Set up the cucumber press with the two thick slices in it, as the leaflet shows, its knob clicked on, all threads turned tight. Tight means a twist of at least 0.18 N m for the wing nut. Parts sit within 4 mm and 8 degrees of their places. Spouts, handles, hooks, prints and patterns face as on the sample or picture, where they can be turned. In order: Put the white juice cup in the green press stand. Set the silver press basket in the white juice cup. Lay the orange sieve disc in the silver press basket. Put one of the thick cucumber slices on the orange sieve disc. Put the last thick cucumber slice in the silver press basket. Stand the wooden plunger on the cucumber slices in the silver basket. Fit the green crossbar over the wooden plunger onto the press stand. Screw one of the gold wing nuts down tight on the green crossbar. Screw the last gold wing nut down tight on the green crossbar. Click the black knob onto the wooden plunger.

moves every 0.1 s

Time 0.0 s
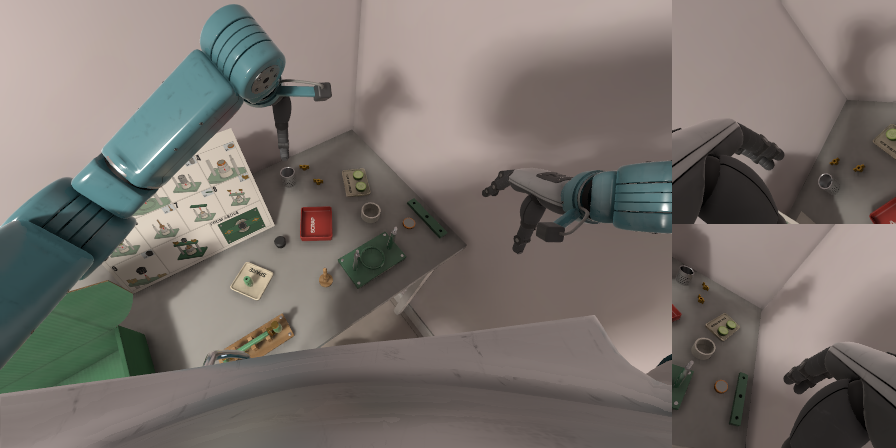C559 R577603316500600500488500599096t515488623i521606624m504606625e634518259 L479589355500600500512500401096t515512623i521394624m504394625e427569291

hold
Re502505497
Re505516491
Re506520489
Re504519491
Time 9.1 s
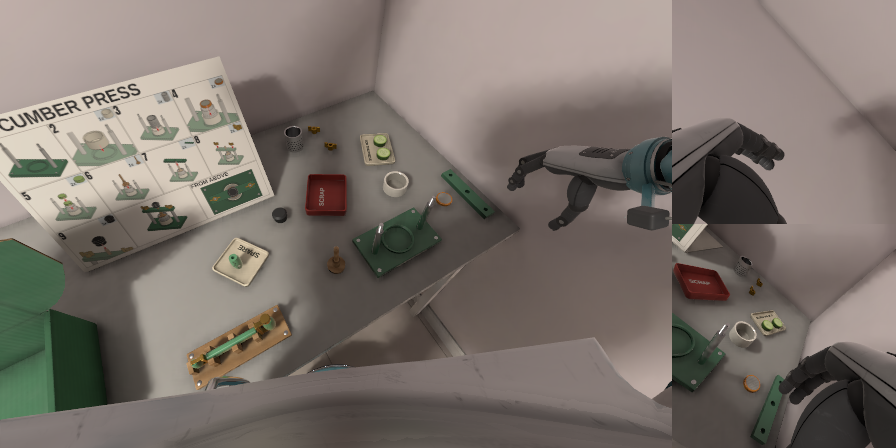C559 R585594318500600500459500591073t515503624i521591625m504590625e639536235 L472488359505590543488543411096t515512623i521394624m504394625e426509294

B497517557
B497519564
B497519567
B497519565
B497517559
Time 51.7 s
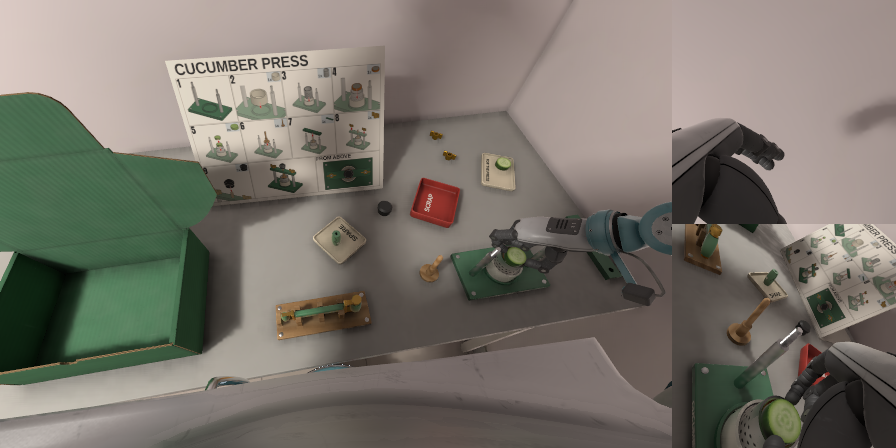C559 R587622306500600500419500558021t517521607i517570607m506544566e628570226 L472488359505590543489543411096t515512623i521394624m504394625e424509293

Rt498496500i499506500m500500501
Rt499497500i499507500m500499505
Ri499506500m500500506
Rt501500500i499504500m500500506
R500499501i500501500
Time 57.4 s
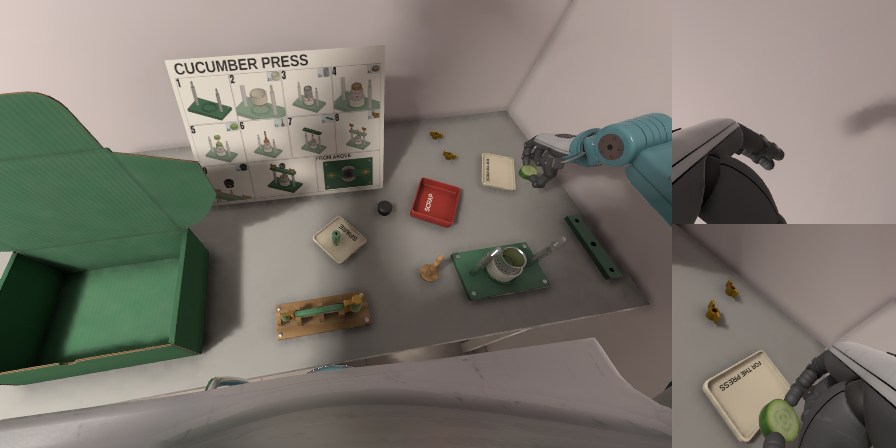C559 R612620355500600501501499600018t517524607i517569608m506545566e626569260 L472487359505590543489543411096t515512623i521394624m504394625e424509293

R492478457499486501500e531448467
R489479461499485501500e525445474
R485481467499484501500e513470477
R484482470499484501500e503500475
R484480467499481501500
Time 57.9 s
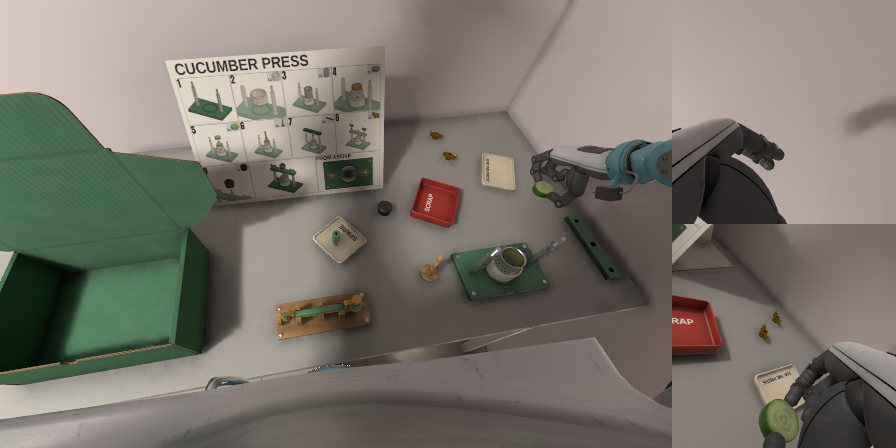C559 R606610336500600500474500597018t517524607i517569608m506545565e636553245 L472488359505590543489543411096t515512623i521394624m504394625e424509293

R482478462500476500500
R478481459500473500500
R475487458499472500500
R474499460499473500500
R474511462500475501500
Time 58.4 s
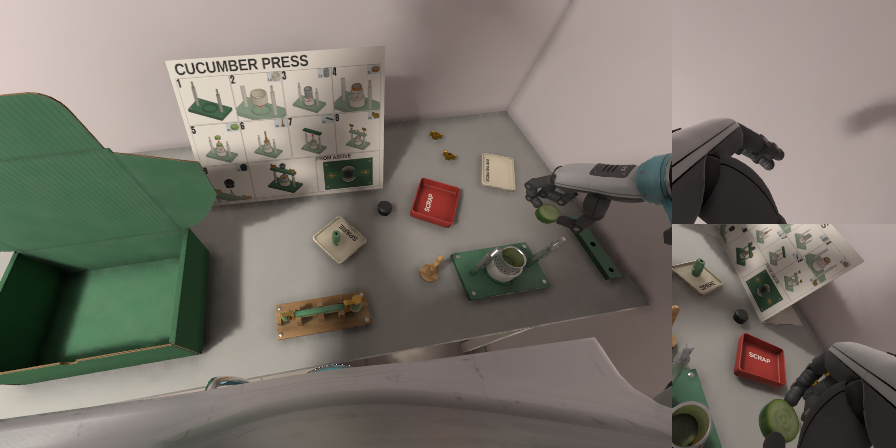C559 R594603315500600500433500575018t517524607i517569608m506545565e633560231 L472488359505590543489543411096t515512623i521394624m504394625e424509293

R479525471500481501500
R486535481499487500500
R493533491499493500500
R498524497
R499513500
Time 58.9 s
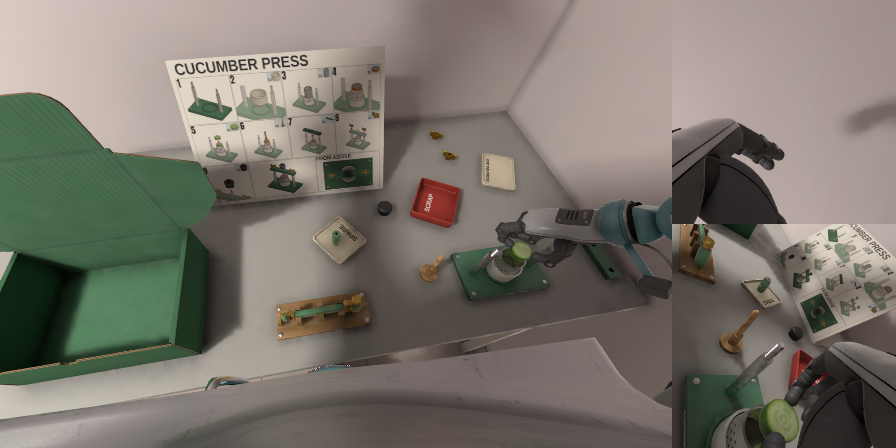C559 R587617306500600500419500559018t517524607i517569608m506545565e631564227 L472488359505590543489543411096t515512623i521394624m504394625e424509293

R500505500500500500500
hold
hold
hold
R500501500
R500503500
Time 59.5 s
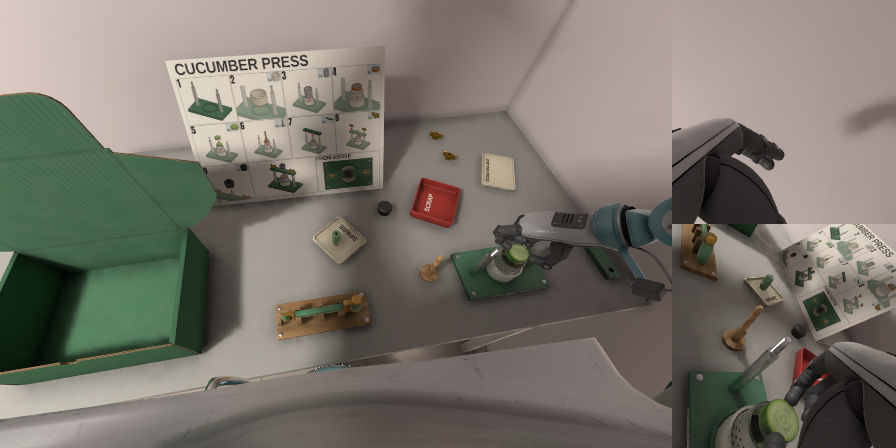C559 R587619306500600500419500559018t517524607i517569608m506545565e631564227 L472488359505590543489543411096t515512623i521394624m504394625e424509293

R500504501e502497501
R500504501
R500504500
R500504500
R500505500
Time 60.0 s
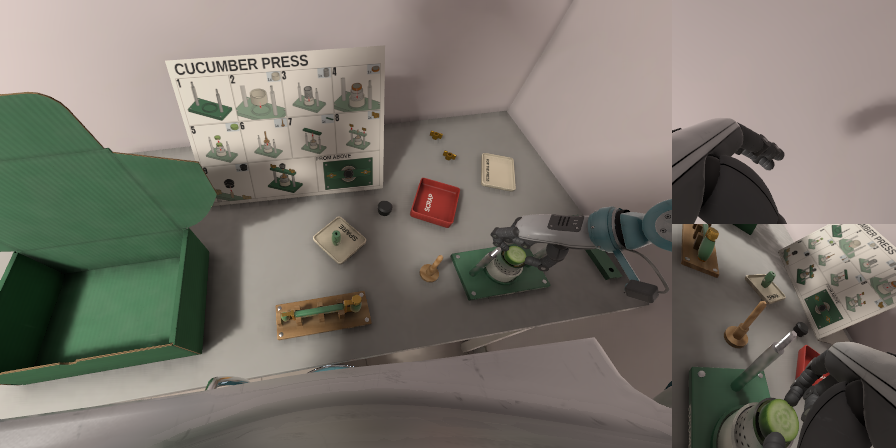C559 R587621306500600500419500559018t517524607i517569608m506545565e631563228 L472488359505590543489543411096t515512623i521394624m504394625e424509293

R500505500t499502499i501495498
hold
hold
hold
Rt500501500i500498500
Rt500499500i500501500
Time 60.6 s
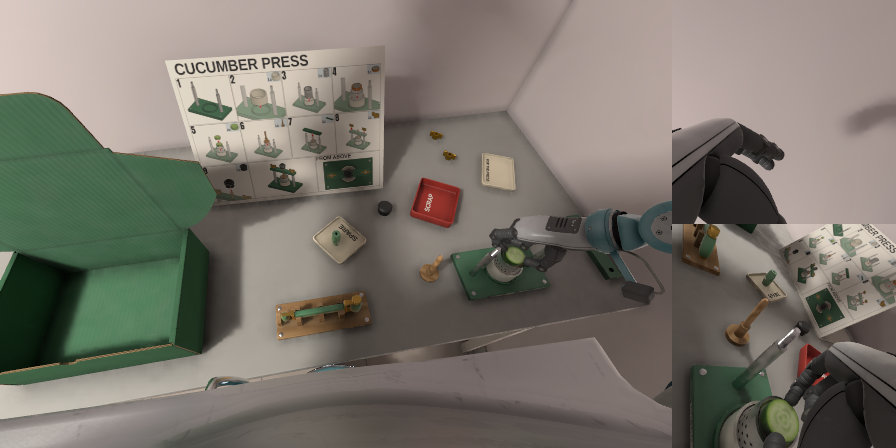C559 R587622306500600500419500559018t517524607i517568608m506545565e631564228 L472488359505590543489543411096t515512623i521394624m504394625e424509293

hold
Rt500498500i500502500
Rt500497500i500502500
Rt499495500i499504500
Rt499497500i499505500
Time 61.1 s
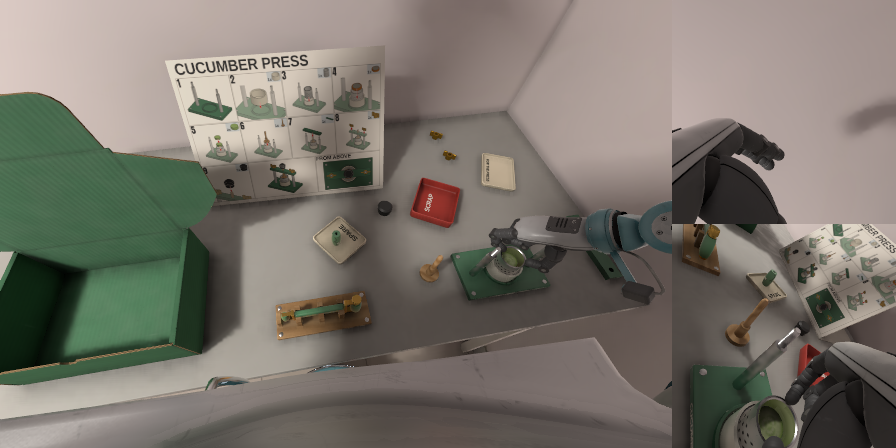C559 R587622306500600500419500559023t517520607i517571608m506545565e631564228 L472488359505590543489543411096t515512623i521394624m504394625e424509293

hold
Ri499503500m500500501
Rt500501500i500501500m500499504
R498497503i500499500
R495492506500501500500i500499500
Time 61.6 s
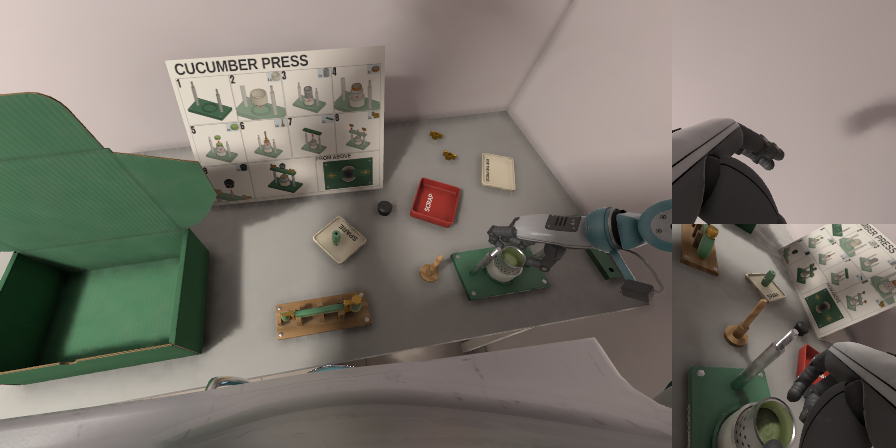C559 R586621307500600500419500559025t516519607i516575608m506544569e631564228 L472488359505590543489543411096t515512623i521394624m504394625e424509293

R487490514500503500500m500500502
R479491523500505500500m500500503
R474493530500508500500m500500504
R471494533500510500500e497505539
R466495532500511500500m500500502e487523535
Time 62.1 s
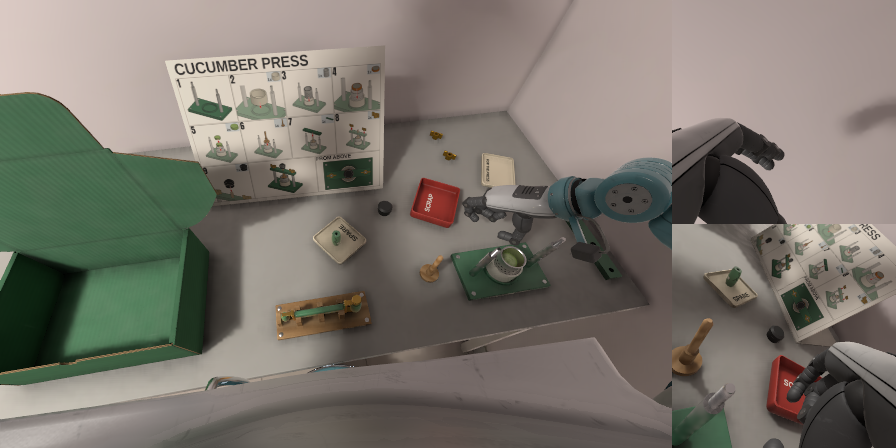C559 R574617320500600499428501569025t516519607i516575608m506544573e632562244 L472488359505590543489543411096t515512623i521394624m504394625e424509293

R461495529501513500500
R455494523501513501500
R451493516501514501500
R449494507501514500500
R449494500501513500500
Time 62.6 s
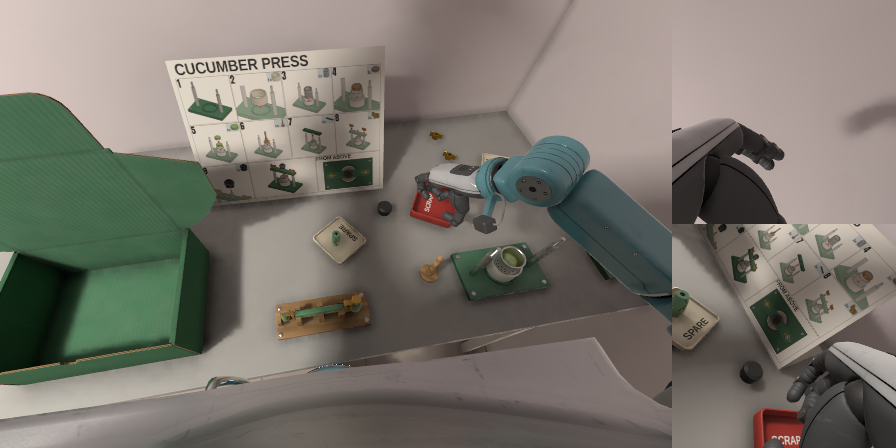C559 R549615329500600500447500585025t516519607i516575608m506544574e616582260 L472488359505590543489543411096t515512623i521394624m504394625e424509293

R451494496501511500500
R454495493500510500500
R463496493500508500500
R474497495500505500500
R485499497
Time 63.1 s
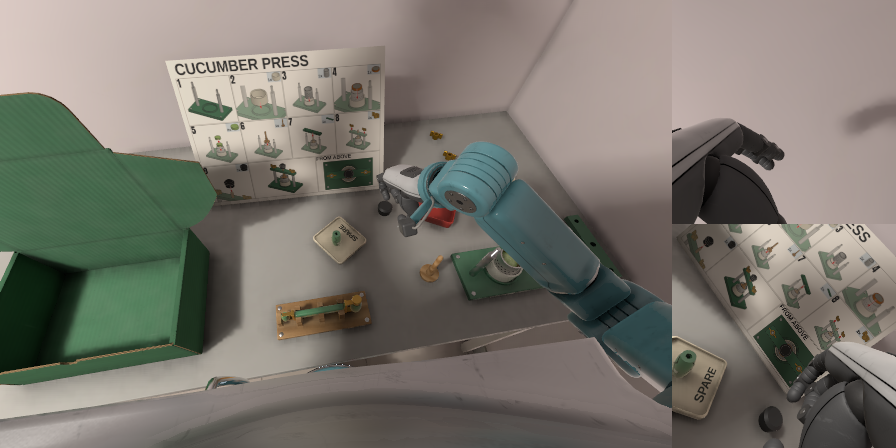C559 R530612326500600500459500591025t516519607i516575608m506544574e597594268 L472488359505590543489543411096t515512623i521394624m504394625e424509293

hold
hold
R501500500
hold
B500502499
B500511495
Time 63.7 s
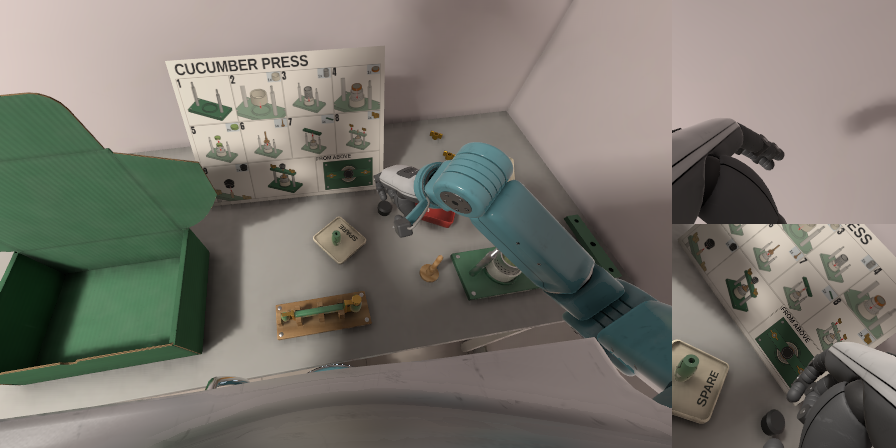C559 R529612326500600500459500591025t516519607i516575608m506544574e595594269 L472488359505590543489543411096t515512623i521394624m504394625e424509293

B500525488
B500537483
B499540482
B499532485
B500516492
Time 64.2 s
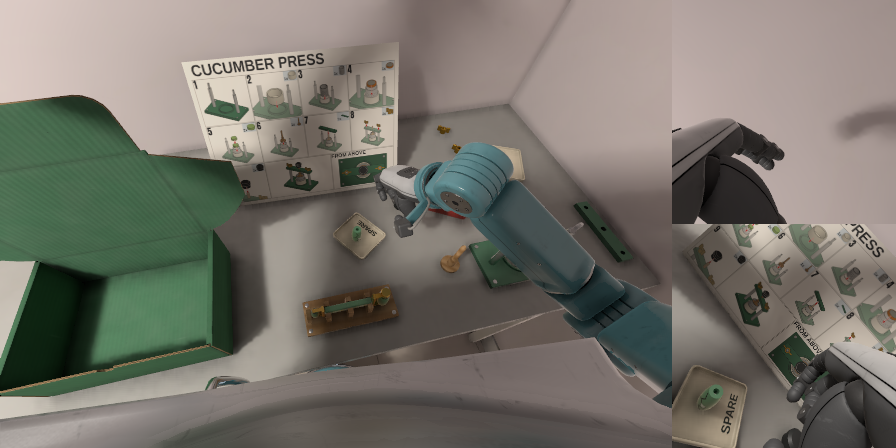C559 R530612326500600500459500591025t516519607i516575608m506544574e596594268 L472488359506590543489543411096t515512623i521394624m504394625e424509293

hold
hold
hold
hold
hold
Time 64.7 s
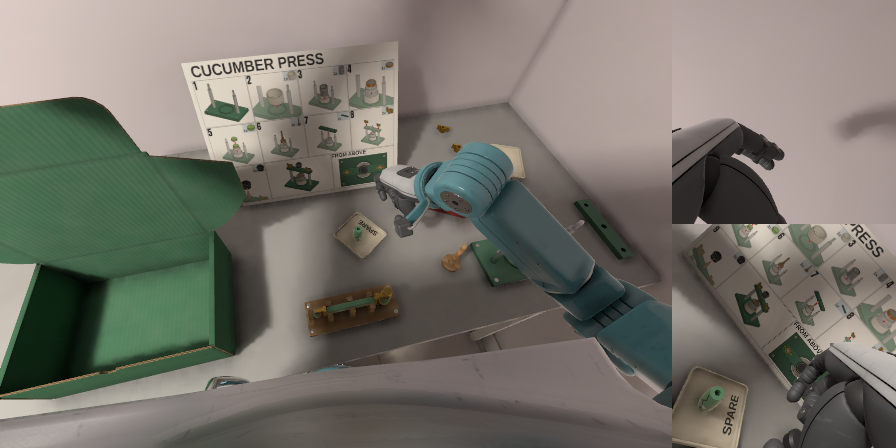C559 R529612326500600500459500591025t516519607i516575608m506544574e596594269 L472488359505590543489543411096t515512623i521394624m504394625e424509293

hold
hold
hold
R508498496500496500500
R519497491500492500500
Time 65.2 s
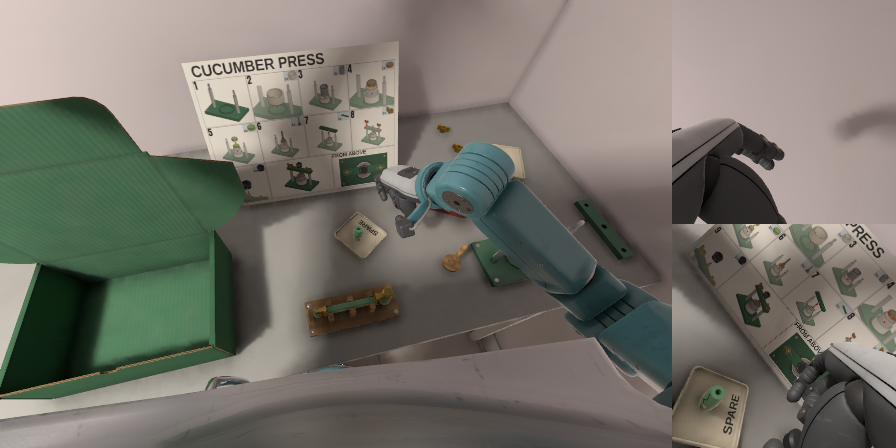C559 R530612326500600500458500591025t516519607i516575608m506544574e597594268 L472488359505590543489543411096t515512623i521394624m504394625e424509293

R531495485500485500500
R539494481500478500500
R543493479500473500500
R544493478499472500500
R544494479499474501500e547439473
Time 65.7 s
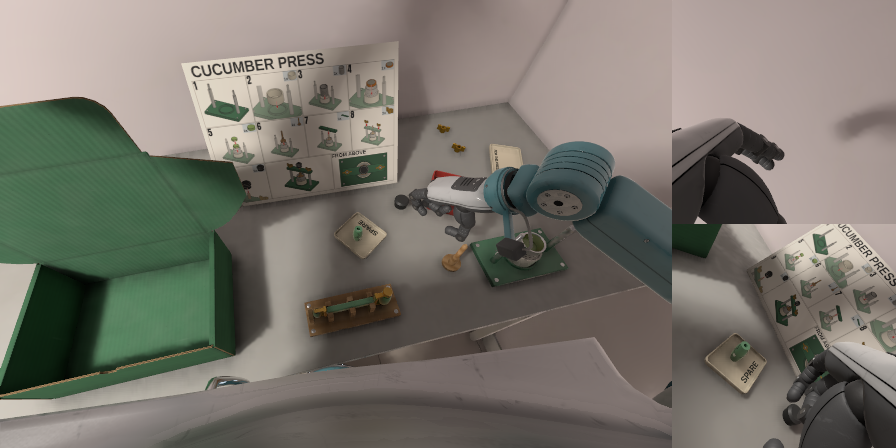C559 R548609317501600500429500570025t516519607i516575608m506544574e624574256 L472488359505590543489543411096t515512623i521394624m504394625e424509293

R541497481499477501500e536440476
R529502486500485500500
R516506492500493500500
R507505496499497500500
R503502499
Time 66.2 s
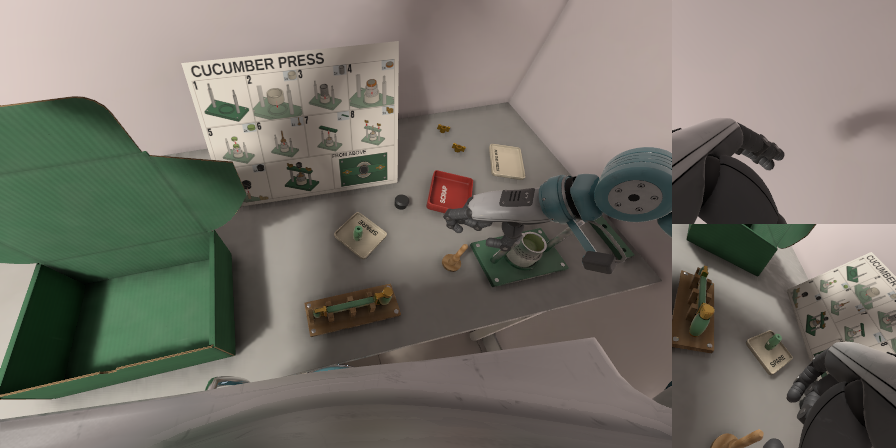C559 R564610309500600500412500547025t516519607i516575608m506544574e635555248 L472488359505590543489543411096t515512623i521394624m504394625e424509293

hold
hold
hold
Ri500501502m500500501
Rt501495508i500507510m499501512
Rt502486515i501519516m498510532
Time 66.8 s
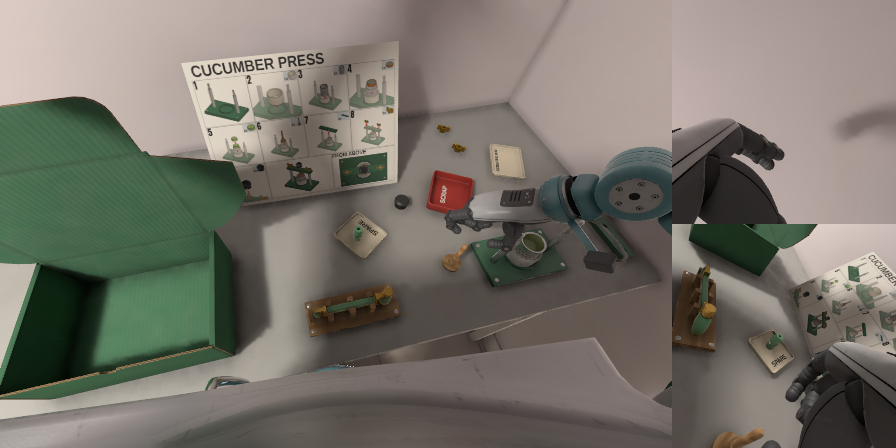C559 R564610309500600500412500547027t516518609i516577612m506543577e634555248 L472488359505590543489543411096t515512623i521394624m504394625e424509293

Rt500475515i503524513m498538546
Rt499476508i505518506m499559536
Rt500484501m500544517
Rt499493499i502505499m500525501
Rt499497499m500511499
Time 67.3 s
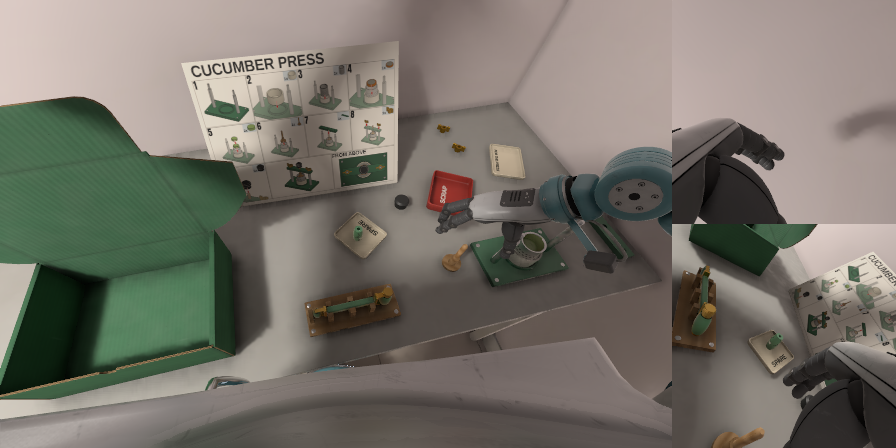C559 R564610309500600500412500547096t517490623i521603625m504599625e634555248 L472488359505590543489543411096t515512623i521394624m504394625e424509293

Rm500507500
hold
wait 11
R500502500t500510501i500491501m500495500
R500504499501501500500t500516501i500486501m500490500
R500506499t500516501i500485501m500488500
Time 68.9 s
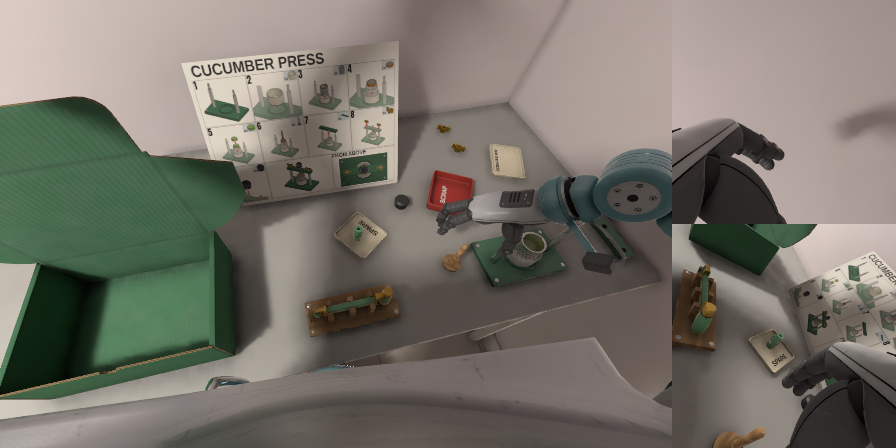C559 R564610309500600500412500547087t516497624i521597625m504601625e634556247 L472488359505590543489543411096t515512623i521394624m504394625e424509293

R500507500t500514500i500487500m500488500
R500508500t500514500i500487500m500488500
R500509500t500513500i500488500m500488500
R500510500t500512500i500488500m500488500
R500511500t500508500i500493500m500488500
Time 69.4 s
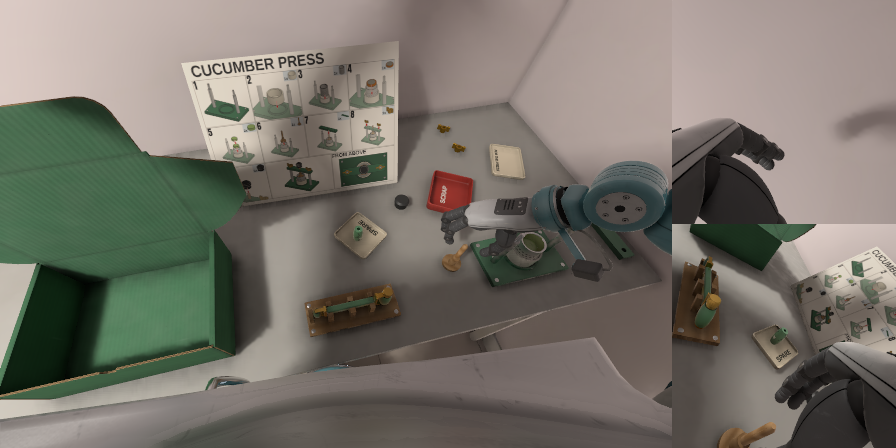C559 R564615309500600500412500547046t515518624i521576625m504582625e634558247 L472488359505590543489543411096t515512623i521394624m504394625e424509293

R500511500t500502500i500495500m500489500
R500511500t500501500i500497500m500495500
R500511500t500498500i500499500m500500499
R500512500t500504499i500497499m500499499
R500512500t500501500i500499500m500498500
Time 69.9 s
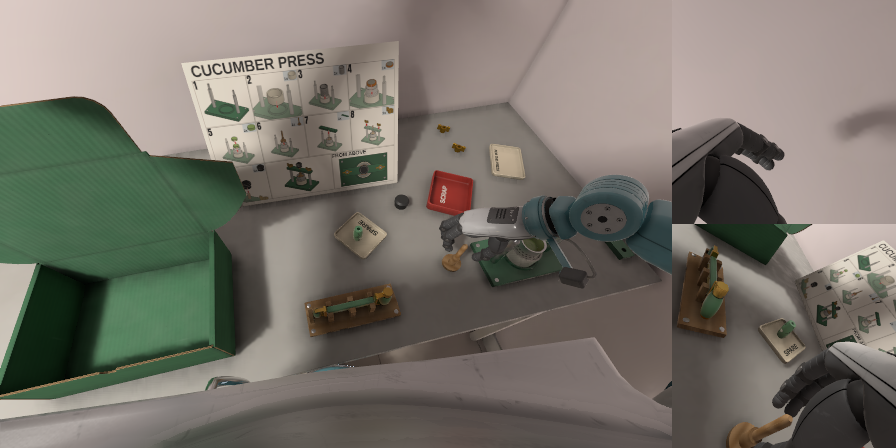C559 R564621309500600500412500547035t516522624i521571625m504573625e632562246 L472488359505590543489543411096t515512623i521394624m504394625e424509293

R500511500i500499500m500500501
R500511500t500504500i500497500m500499500
R500510500t500501500i501500500m500499500
R500510500t500504500i500498500m500498500
R500509500t499499500i500502500m500499500
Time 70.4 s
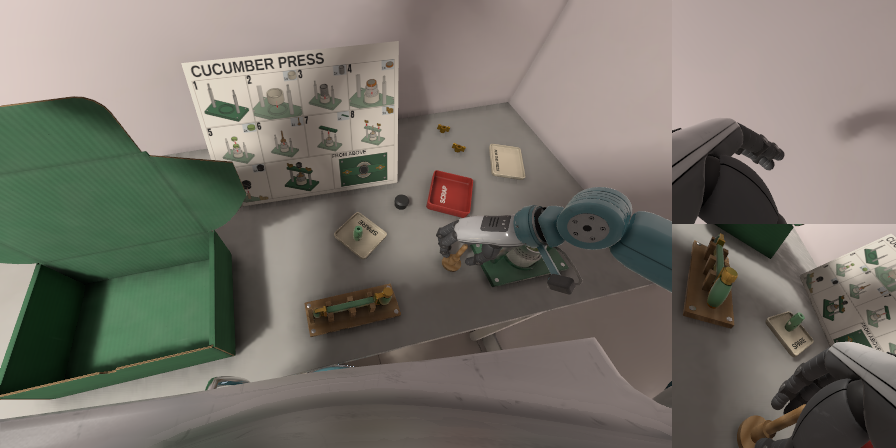C559 R564627309500600500412500547030t516525624i521569625m504571625e631566245 L472488359505590543489543411096t515512623i521394624m504394625e424509293

R500507501
R500506500
R500504500
R500503500
hold
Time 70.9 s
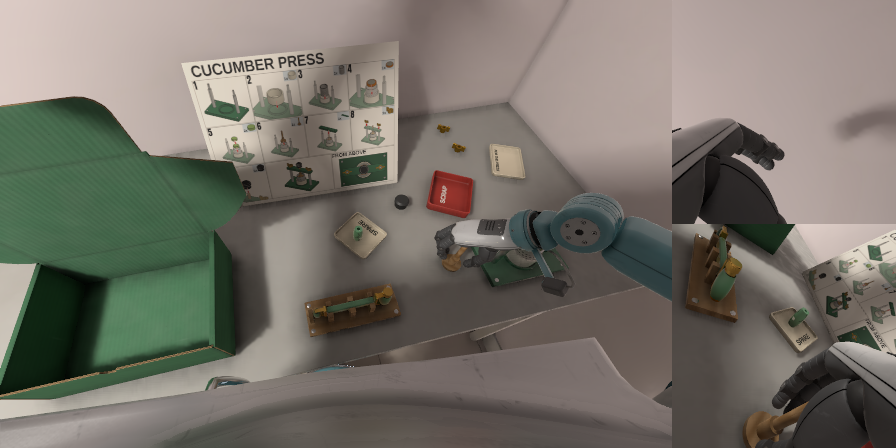C559 R564630309500600500412500547032t515524624i521570625m504570625e630568245 L472488359505590543489543411096t515512623i521394624m504394625e424509293

hold
R500500500
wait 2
Rt500504500i500496500m500496500
hold
Rt500504500i500496500m500496500
Rt500503500i500496500m500496500
Rt500503500i500496500m500496500
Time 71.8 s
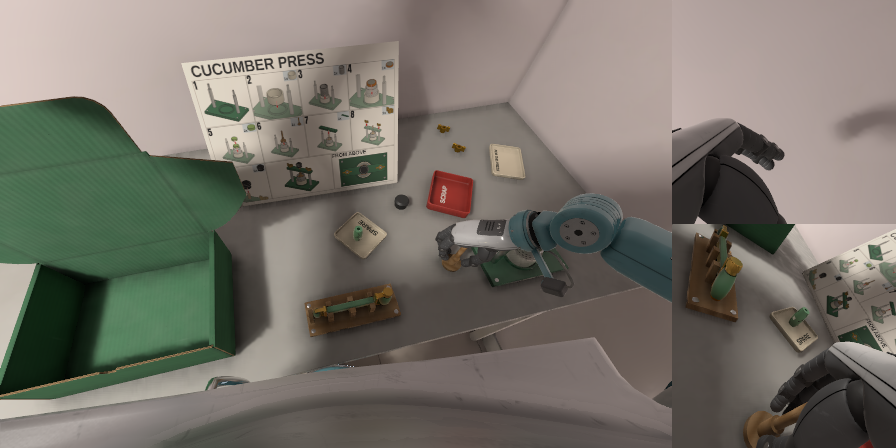C559 R564630309500600500412500547022t515528624i521566625m504565625e630568245 L472488359505590543489543411096t515512623i521394624m504394625e424509293

Rt500503500i500496500m500496500
Rt500503500i500496500m500495500
Rt500503500i500496500m500495500
Rt500503500i500496500m500495500
Rt500503500i500496500m500495500
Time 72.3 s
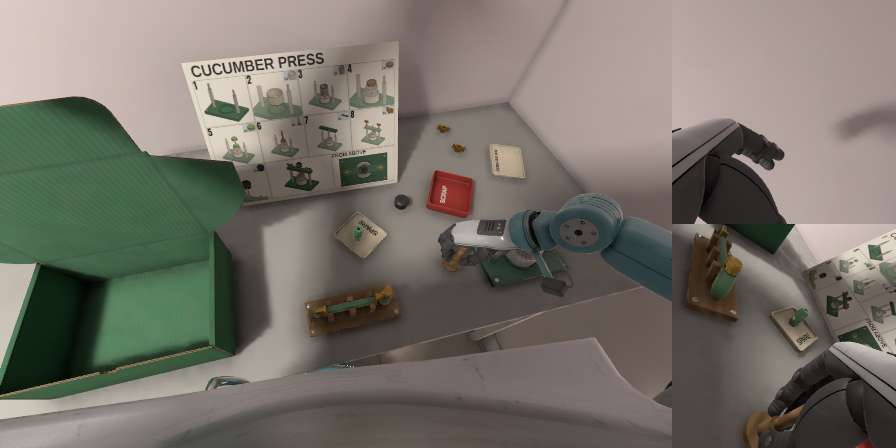C559 R564630309500600500412500547012t515532624i521560625m504558625e630568245 L472488359505590543489543411096t515512623i521394624m504394625e424509293

Rt500499500i500495500m500495500
Rt500503499i500499499m500500499
Rt501508498i500498499m500500499
Rt501513497i500496498m500499499
R500497500t500509498i500496499m500498499
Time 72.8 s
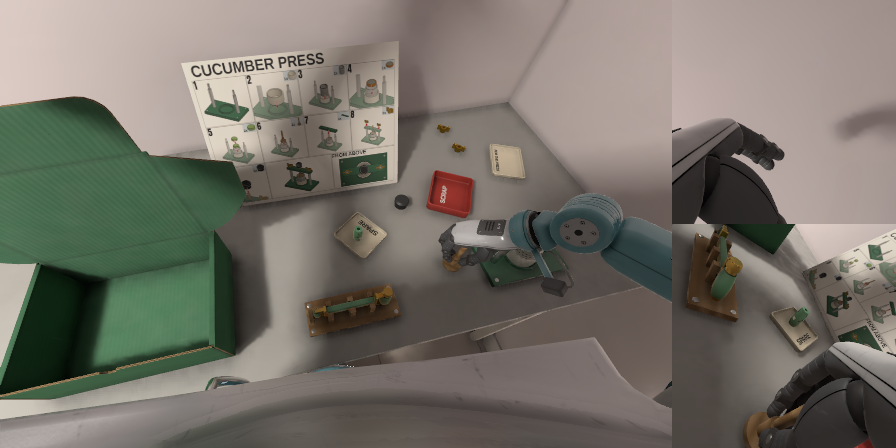C559 R564630309500600500412500547009t516534624i521558625m504557625e630568245 L472488359505590543489543411096t515512623i521394624m504394625e424509293

R500490500t500506499m500497499
R500479500i499495498
R500467500
R502457503500501500500
R505451507500505500500e510469506
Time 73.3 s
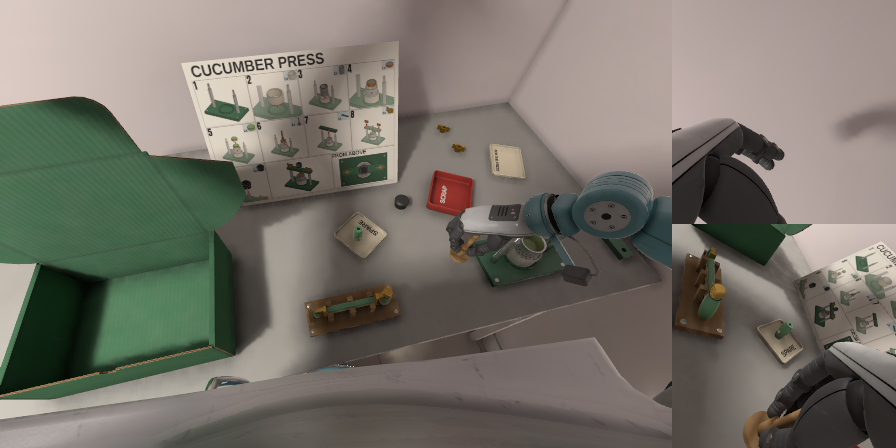C559 R564616310500600501412500548009t515533625i521558625m504557625e633559247 L472488359505590543489543411096t515512623i521394624m504394625e424509293

R512455514500510500500
R521465524500514500500t501508498
R531479530499517500500t501507498i500496499
R539492530499520500500
R544501517500520500500
